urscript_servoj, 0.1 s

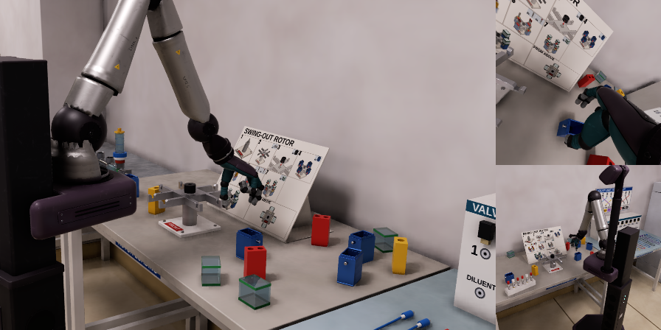R joints 9 29 -6 128 9 -13 -1, 469 -110 147, 0 0 -100, 92 -39 0, 65, tips 15 7 125, 24 87 125, 7 87 126, -10 40 66, -21 39 59. Torso joints 754. Base. Camera -640 -1048 589, 75 62 -23, 64 -77 3
servoj([0.1626, 0.5074, -0.1128, 2.2288, 0.1635, -0.2346, -0.0198])
rq_move(81)
set_thumb([0.015, 0.007, 0.125])
set_index([0.024, 0.087, 0.125])
set_middle([0.007, 0.087, 0.126])
set_ring([-0.010, 0.040, 0.066])
set_little([-0.021, 0.039, 0.059])
set_torso([0.754])
set_base([0.000, 0.000, 0.0000])

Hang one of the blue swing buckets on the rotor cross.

servoj([0.6044, 0.5535, 0.1698, 2.2030, -0.3382, -0.2534, 0.0706])
rq_move(80)
set_thumb([0.015, 0.006, 0.125])
set_middle([0.007, 0.088, 0.126])
set_ring([-0.009, 0.040, 0.065])
set_little([-0.021, 0.040, 0.059])
